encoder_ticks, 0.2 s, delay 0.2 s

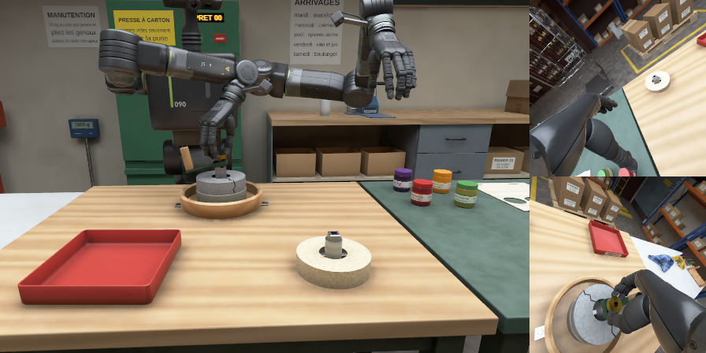R joints 103 -12 -96 98 83 -114 154, 343 88 144, 0 0 -100, 67 -74 0, 24, tips 15 26 124, 24 65 125, 6 65 125, -10 40 64, -21 39 57. L joints 62 73 -21 100 75 -95 15, 452 463 298, 0 0 -100, -100 0 0, 96, tips 15 12 123, 21 -106 124, 4 -106 125, -13 -107 122, -28 -104 102. Torso joints 278. Camera 1224 105 326, -96 11 -27, 11 99 0
3215,1915,950,3166,2991,747,3805,24,15,26,124,24,65,125,6,65,125,-10,40,64,-21,39,57,2756,2882,1810,3181,2902,971,2220,96,15,12,123,21,-106,124,4,-106,125,-13,-107,122,-28,-104,102,278

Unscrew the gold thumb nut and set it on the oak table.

3239,2017,939,3343,2822,909,3484,9,15,37,122,23,59,124,6,59,123,-10,40,59,-20,40,55,2757,2882,1810,3181,2901,970,2220,96,15,12,123,21,-106,124,4,-106,125,-13,-107,122,-28,-104,102,277
